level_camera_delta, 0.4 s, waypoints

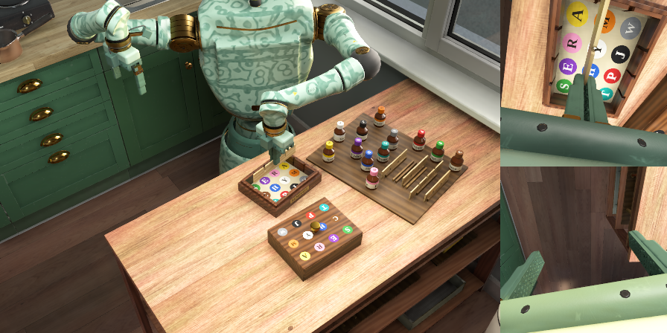R -390 908 1268, 1 100 1, 72 0 -69, 110. L 30 1129 1152, 0 100 0, 70 0 -71, 3. Base. Camera 1237, -3 71 71, 100 4 0

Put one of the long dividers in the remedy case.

R500500500500500500500 L500525505500500500498 B500500500
